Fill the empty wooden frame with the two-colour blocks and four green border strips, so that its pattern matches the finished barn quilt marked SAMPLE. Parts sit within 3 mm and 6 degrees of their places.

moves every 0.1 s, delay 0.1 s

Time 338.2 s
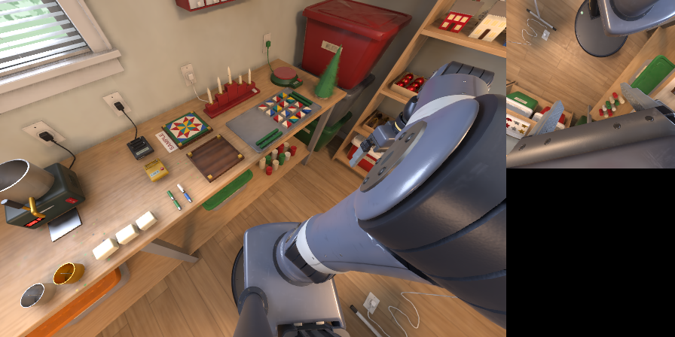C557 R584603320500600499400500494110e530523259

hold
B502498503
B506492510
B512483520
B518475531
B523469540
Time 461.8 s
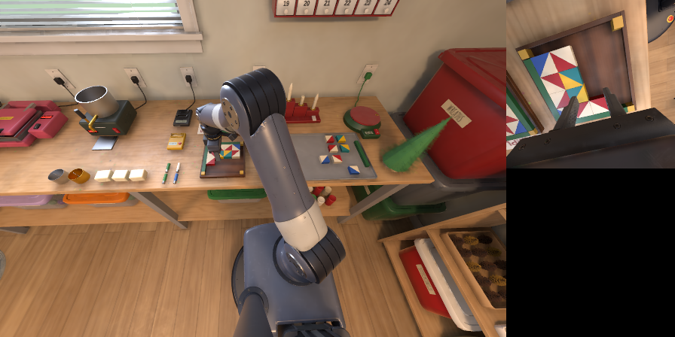C557 R464659370500600500506500400048e503546316

R563499514
R563500513
R563499513
R563499513
R563499514
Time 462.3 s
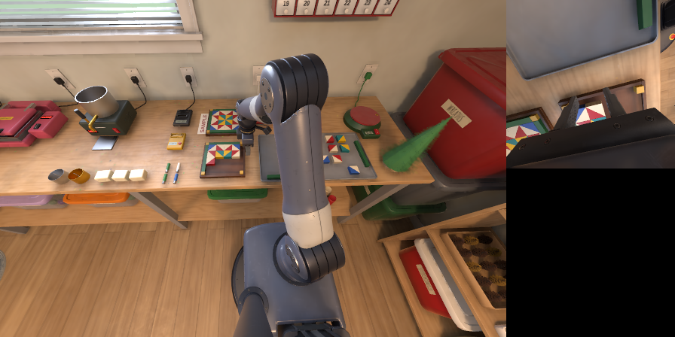C557 R498658379499600500506500400048e519543319

R562499513
R563499513
R562500513
R562500514
R563499514
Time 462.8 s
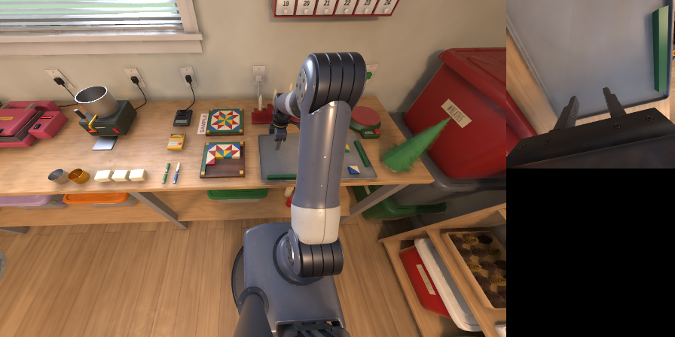C557 R531658387499600500506500400048e535544323

R563499513
R562499513
R562499514
R562500513
R562500513
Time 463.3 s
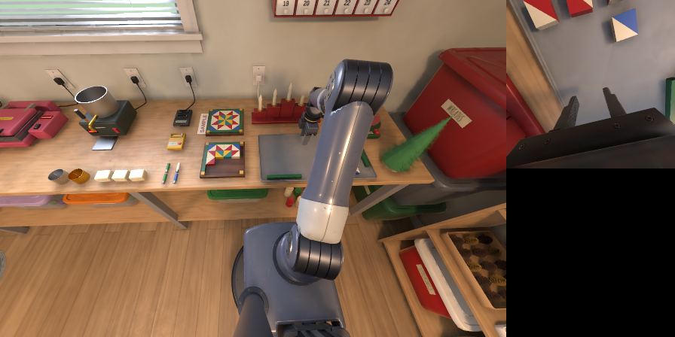C557 R565658395499600499506499400048e552551328

R562499513501500499500
R561499513
R560501512
R558503512
R547506510
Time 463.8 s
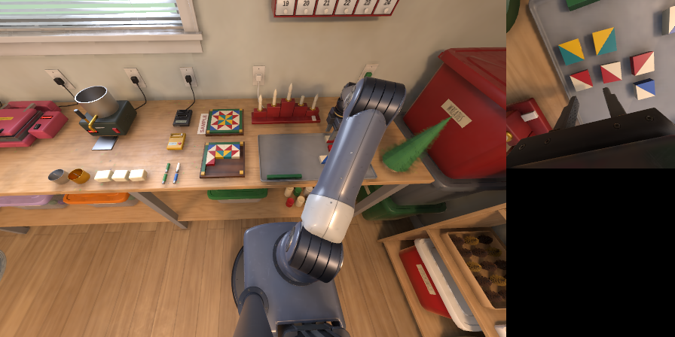C557 R599659403499600500506500400048e569565334

R534508507
R520509504
R509507501
R503505500
R501502500
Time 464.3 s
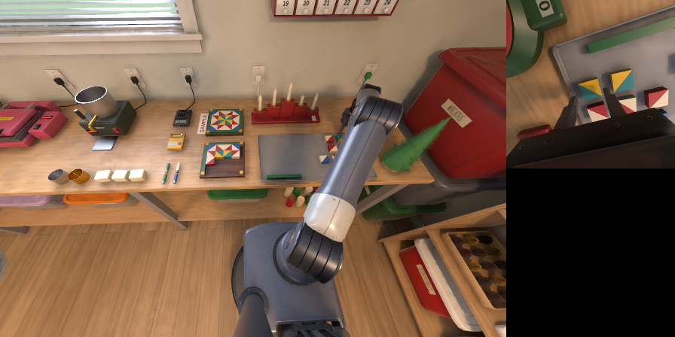C557 R612663406499600500506500400048e574574336

R500501499
hold
hold
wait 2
R499499499
R498499499
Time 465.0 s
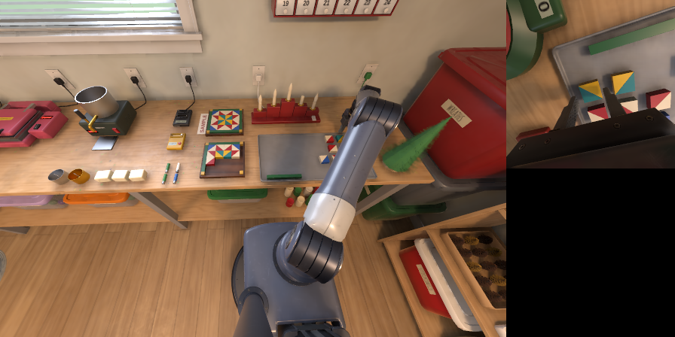C557 R612664406500600500506500400048e574574337

hold
hold
R499499499
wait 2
R501503498
R503507498500501500500
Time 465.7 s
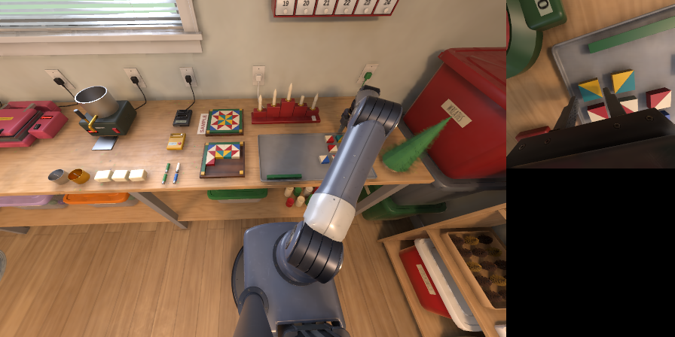C557 R612665406500600500506500400048e574574337

R502508498
R500507499
R500504499
R500502499
hold
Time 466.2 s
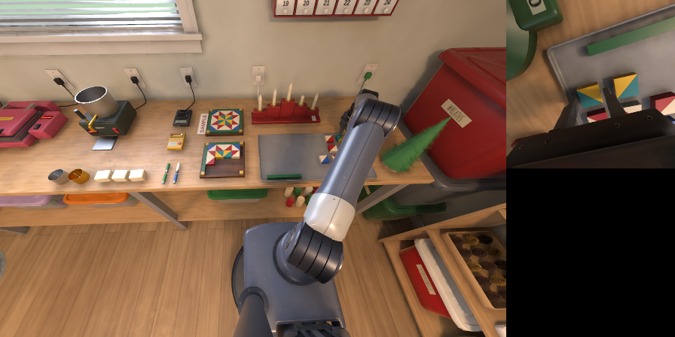C557 R613668406500600500505500400048e575576337

hold
R499499499500500500488
hold
hold
R500499499
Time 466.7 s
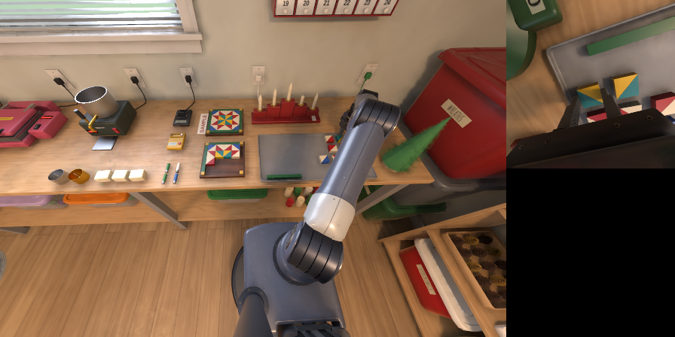C557 R613668406499600500505500400039e575576337

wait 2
R500491499
R497483499
R484476495
R467476491
R451480488
R440489485
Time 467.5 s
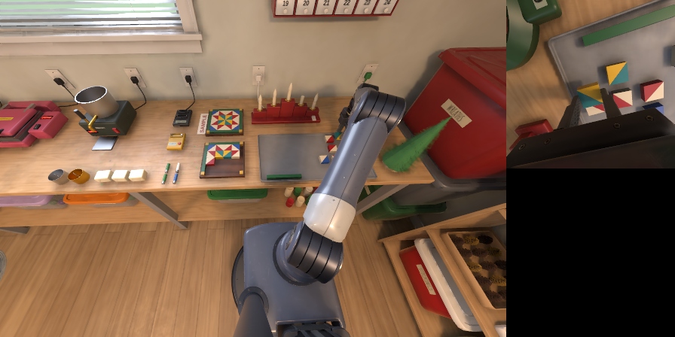C557 R603659404500600500505500400039e567563333

R437496484
R435498483
R436499484
R436499484
R437500484
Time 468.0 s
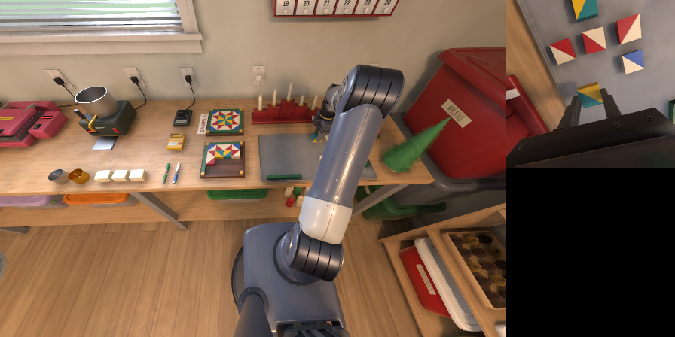C557 R568657395500600500505500400039e549548326

R437500484
R436499484
R436499484
R437499484500499501500
R437500484
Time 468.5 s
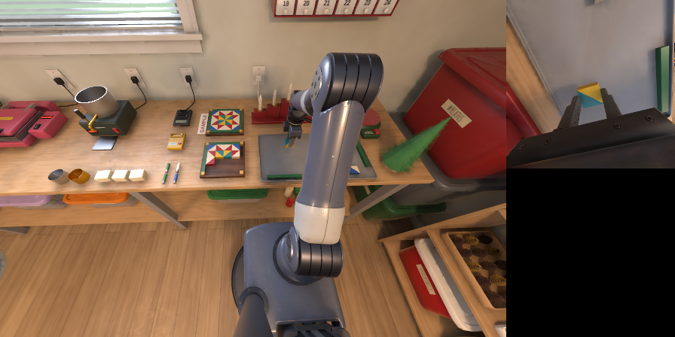C557 R530657385500600500505500400039e533542321

R437499484
R437499484
R437499484
R436499484
R437499484
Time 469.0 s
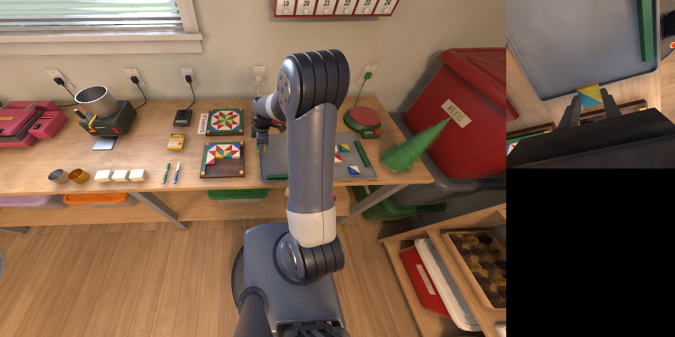C557 R499657377501600500506500400039e517541316

R437500484
R437501485
R440502485499500501500
R450503487
R462506490
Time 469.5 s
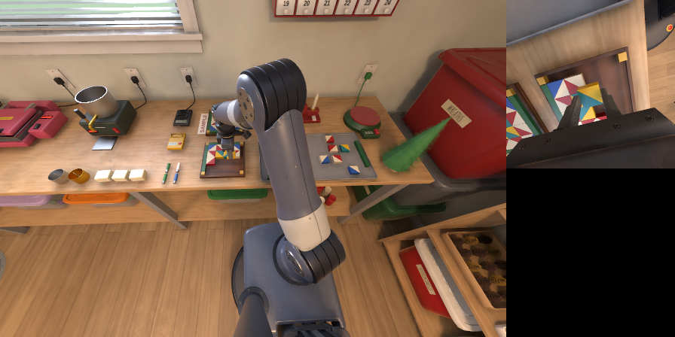C557 R466658368501600500506500400039e501545314

R477507494
R489506497
R496504498
R499503499
hold
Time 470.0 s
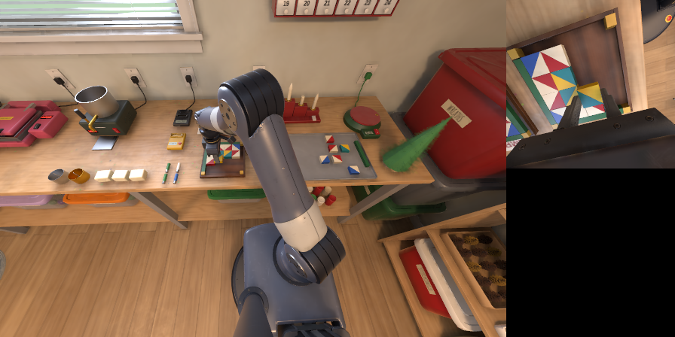C557 R456661366500600500506500400039e497548314

hold
hold
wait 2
R503499499
hold
hold
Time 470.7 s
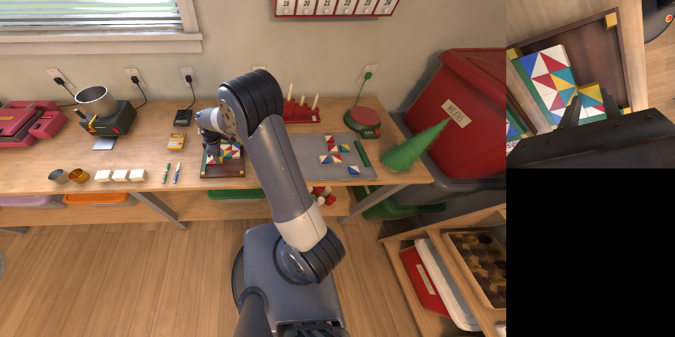C557 R457661366500600500506500400039e497548314

hold
R502501500
R503503500
R503505500
R501506499
R501507499
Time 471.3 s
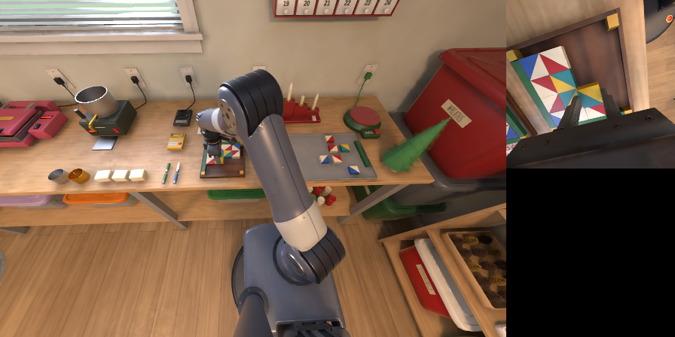C557 R457663366500600500506500400039e496549315

R501506499
R501504500
hold
hold
R501499499
